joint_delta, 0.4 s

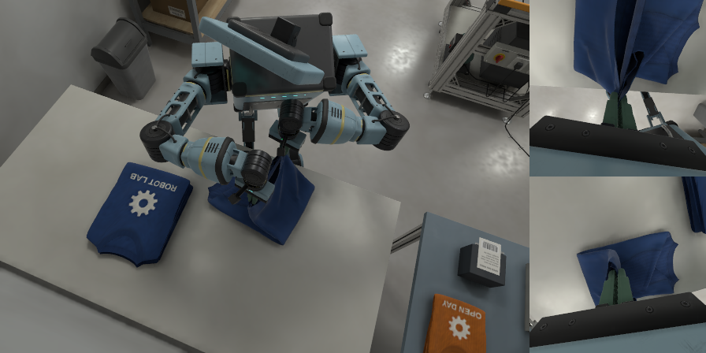R joints 132 31 -85 97 -83 101 104, 518 -139 210, 6 -5 -100, -60 -80 0, 3. L joints 131 12 -78 113 -74 98 67, 349 -12 211, -1 0 -100, -60 -80 1, 4. Torso joints 363. Base. Camera 877 -180 1159, -42 8 -91, 12 99 4

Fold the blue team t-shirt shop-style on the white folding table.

R500497499496499500499497 L499502500499499500496497 B475469498
